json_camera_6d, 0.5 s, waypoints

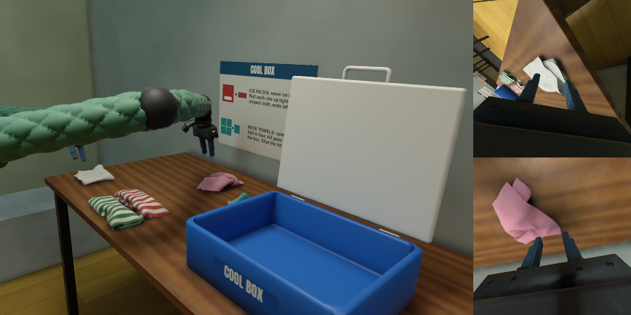R -122 -23 1516, 10 90 42, -69 -24 68, 39. L -707 0 1591, 38 89 -26, 26 17 95, 47. Camera 525, 3 -96 -27
{"right": {"position": [-0.122, -0.023, 1.516], "rotation": [-0.711, 0.363, -0.601, -0.695, -0.236, 0.679], "gripper": 0.039}, "left": {"position": [-0.707, 0.000, 1.591], "rotation": [-0.887, 0.430, 0.165, 0.259, 0.169, 0.951], "gripper": 0.047}}

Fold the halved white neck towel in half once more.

{"right": {"position": [-0.122, -0.023, 1.516], "rotation": [-0.712, 0.363, -0.601, -0.695, -0.236, 0.679], "gripper": 0.039}, "left": {"position": [-0.718, 0.006, 1.576], "rotation": [-0.912, 0.333, -0.239, -0.104, 0.376, 0.921], "gripper": 0.039}}
